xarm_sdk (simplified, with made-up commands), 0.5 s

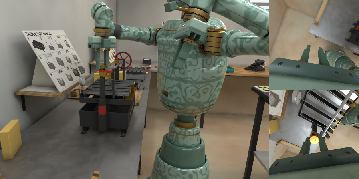R 504 38 331, 1 0 -100, -98 -19 -1, 27. L 400 431 391, 37 0 -93, -32 -94 -13, 28. Base. Camera 769 944 484, -41 -87 -27, -91 41 3
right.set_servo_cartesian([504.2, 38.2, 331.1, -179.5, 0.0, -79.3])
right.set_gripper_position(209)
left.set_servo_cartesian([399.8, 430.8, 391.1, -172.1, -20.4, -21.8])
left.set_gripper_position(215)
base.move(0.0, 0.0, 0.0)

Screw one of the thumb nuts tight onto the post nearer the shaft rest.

right.set_servo_cartesian([503.6, 39.1, 327.7, -180.0, 0.1, -142.1])
right.set_gripper_position(0)
left.set_servo_cartesian([400.2, 431.0, 391.1, -172.1, -20.4, -21.8])
base.move(0.2, 0.0, 0.0)
